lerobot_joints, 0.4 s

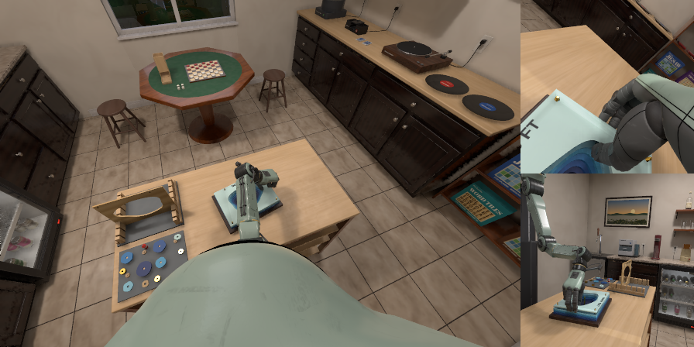R joints 2 20 70 -35 -76 71, 664 -129 69, 2 -1 -100, 37 -93 2, 34, tips 20 27 149, 31 80 150, 8 80 150, -13 52 67. Torso joints 783. Base. Camera 102 -11 954, 59 -9 -80, -15 -99 0
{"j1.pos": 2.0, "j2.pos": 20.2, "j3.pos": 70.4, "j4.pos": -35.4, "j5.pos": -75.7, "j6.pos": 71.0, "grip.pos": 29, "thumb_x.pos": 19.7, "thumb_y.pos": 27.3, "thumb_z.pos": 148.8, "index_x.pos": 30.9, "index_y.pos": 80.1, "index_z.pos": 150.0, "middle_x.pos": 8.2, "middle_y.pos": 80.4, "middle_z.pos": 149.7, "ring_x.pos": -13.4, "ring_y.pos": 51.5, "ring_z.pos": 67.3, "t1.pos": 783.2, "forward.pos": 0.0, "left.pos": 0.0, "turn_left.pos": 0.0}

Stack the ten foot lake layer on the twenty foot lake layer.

{"j1.pos": 2.1, "j2.pos": 20.1, "j3.pos": 70.6, "j4.pos": -35.2, "j5.pos": -75.8, "j6.pos": 70.9, "grip.pos": 33, "thumb_x.pos": 19.7, "thumb_y.pos": 24.8, "thumb_z.pos": 148.9, "index_x.pos": 31.0, "index_y.pos": 83.2, "index_z.pos": 150.1, "middle_x.pos": 8.0, "middle_y.pos": 83.4, "middle_z.pos": 149.7, "ring_x.pos": -13.4, "ring_y.pos": 50.7, "ring_z.pos": 67.8, "t1.pos": 783.2, "forward.pos": 0.0, "left.pos": 0.0, "turn_left.pos": 0.0}
